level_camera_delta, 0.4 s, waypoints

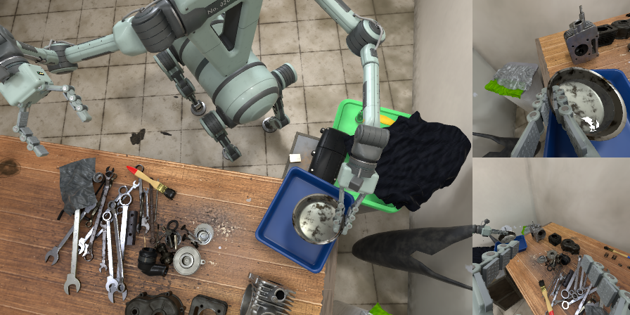R -412 586 235, 55 34 -76, -83 25 -49, 116. L 206 847 72, -24 54 -81, -96 -1 28, 8. Camera 1681, -8 95 30, 100 8 0

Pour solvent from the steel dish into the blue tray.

R500500500 L496492504495497493492
